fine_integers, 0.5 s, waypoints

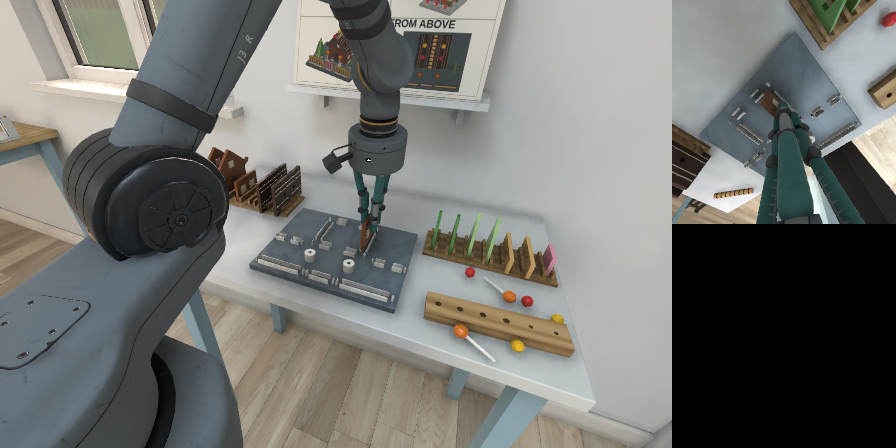R 575 -88 894, 11 0 -99, -1 -100 0, 14. Base. Camera 48 -207 1248, 77 29 -56, 36 -93 1
57458,-8799,89377,-31338,218,-1692,1450,0,0,0

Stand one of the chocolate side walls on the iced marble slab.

57490,-8837,88279,-31370,207,-1767,1148,2,66,1
